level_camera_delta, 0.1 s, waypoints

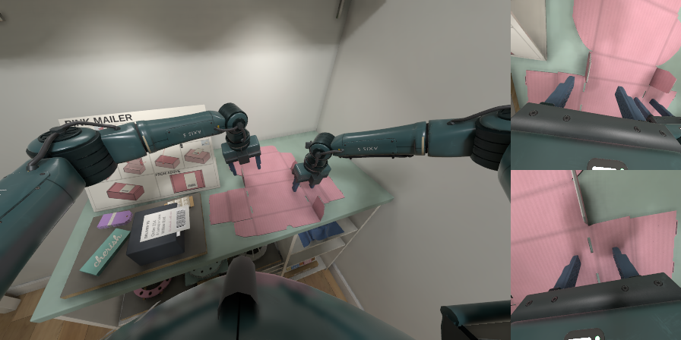R 180 478 428, -4 98 17, 97 0 24, 60. L -31 399 441, 13 98 17, 96 -16 21, 76. Base. Camera 494, 0 68 74, 100 0 0

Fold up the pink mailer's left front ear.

R500512500500500500501 L486511433496500503500 B500500500
